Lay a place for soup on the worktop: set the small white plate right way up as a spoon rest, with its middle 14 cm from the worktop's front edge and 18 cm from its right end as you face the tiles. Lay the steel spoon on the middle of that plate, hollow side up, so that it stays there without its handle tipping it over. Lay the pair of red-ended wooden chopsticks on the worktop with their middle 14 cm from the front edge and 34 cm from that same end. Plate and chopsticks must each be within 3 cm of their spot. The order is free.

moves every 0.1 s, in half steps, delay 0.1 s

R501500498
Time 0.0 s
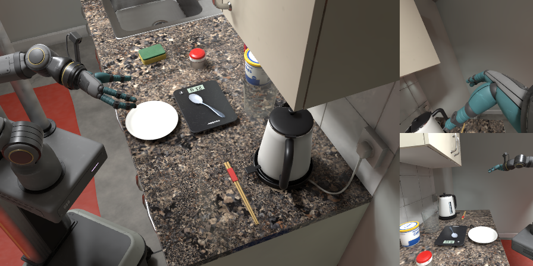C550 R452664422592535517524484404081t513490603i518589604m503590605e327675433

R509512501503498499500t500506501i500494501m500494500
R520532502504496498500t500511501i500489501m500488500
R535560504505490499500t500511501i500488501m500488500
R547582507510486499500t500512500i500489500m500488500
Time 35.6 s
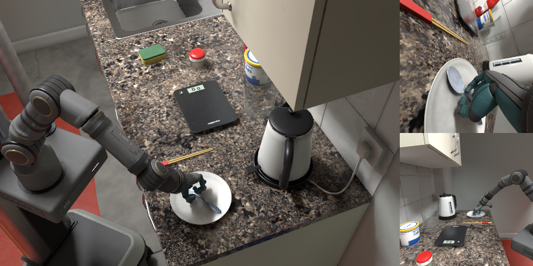C550 R487763411524595478567500574007t515525590i515552592m505537557e402678432

hold
R500488500i500501500m500500502
R500472500m500500501
R496448500m500500501
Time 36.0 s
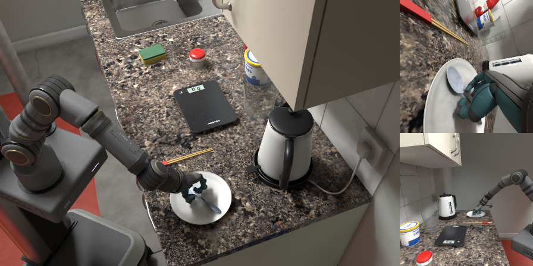C550 R487762411524595478567500574009t515524590i515555592m505537561e402677432

R485428502
R468416507t499494501i499505500
R444412511t499489500i499511500
R434420514t499492500
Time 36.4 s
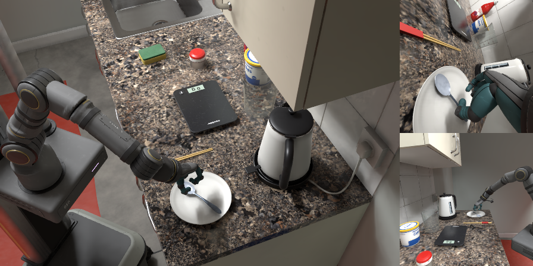C550 R484750412524595478567500574013t514521591i514558592m505537562e396673434

R434432514t499494500
R444448511
R460462509t500498500
R475476504
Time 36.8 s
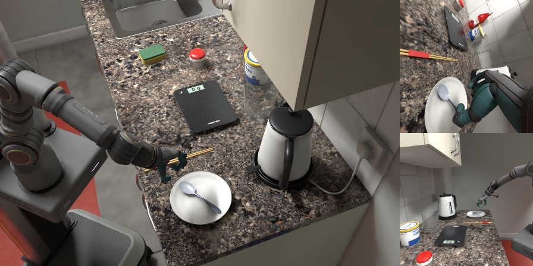C550 R473738415525594478567500574025t513513591i514566592m505537562e381667436

R487488502
hold
hold
hold
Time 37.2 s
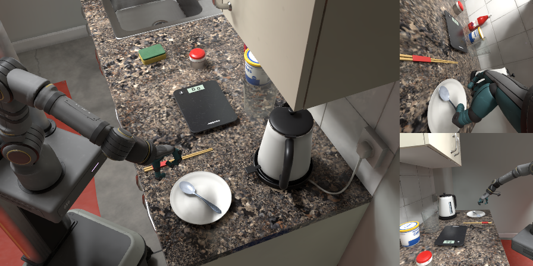C550 R470735415524595478567500574026t514513591i514566592m505537562e377665436

hold
hold
hold
hold
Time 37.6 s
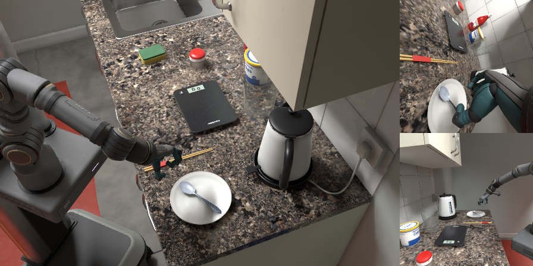C550 R470735415524595478567500574026t514513591i514566592m505537562e377665436

hold
hold
hold
hold
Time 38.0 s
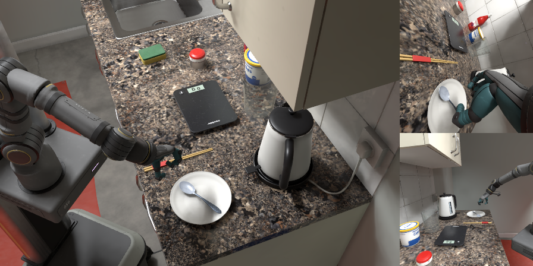C550 R470735415524595478567500574026t514513591i514566592m505537562e377665436

done
